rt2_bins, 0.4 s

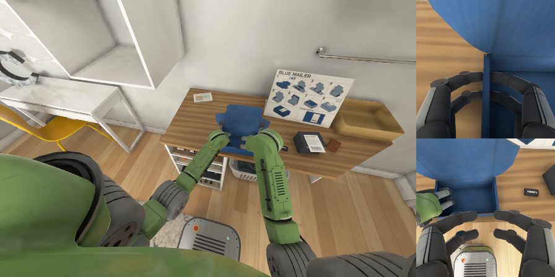R 519 -135 159, 56 0 -83, 0 -100 0, 25, tips 18 -21 130, 18 21 130, -18 21 131, -18 -21 130. L 635 40 32, 67 4 -74, 6 -100 0, 4, tips 19 11 130, 18 -10 130, -18 -10 130, -18 11 130. Base. Camera 103 -32 729, 57 17 -80, 24 -97 -3

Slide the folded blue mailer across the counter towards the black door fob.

0 128 128 128 128 128 128 203 128 128 128 128 128 128 128 128 128 128 128 128 149 111 128 127 129 121 255 128 133 131 129 121 133 129 121 133 129 135 134 128 128 128
